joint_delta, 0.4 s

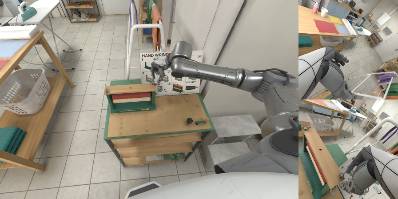R joints 41 59 -50 115 48 -59 45, 645 -223 239, -4 10 -99, 94 35 0, 14, tips 15 29 134, 16 71 135, 6 48 80, -11 43 72. L joints 65 82 -22 120 -107 80 -41, 591 239 643, 61 -69 -39, -58 -72 37, 104, tips 9 10 133, 25 -112 135, 6 -113 135, -11 -113 131. Torso joints 882. Base. Head -17 52. Camera 129 -21 754, 59 -18 -79, -29 -96 0

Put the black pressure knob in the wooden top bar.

R408639518621517577452516t499490500i500512500m500500500r500500500 L500500500499499500500500 B500500500
